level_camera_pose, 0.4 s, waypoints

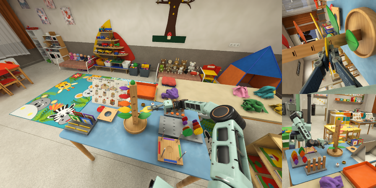R 75 606 525, -98 21 -1, 21 98 4, 3. Base. Camera 794, 0 64 77, 100 0 0
R519651381402521499521598504003 B500500500

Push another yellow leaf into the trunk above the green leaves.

R513653380402521500521598504000
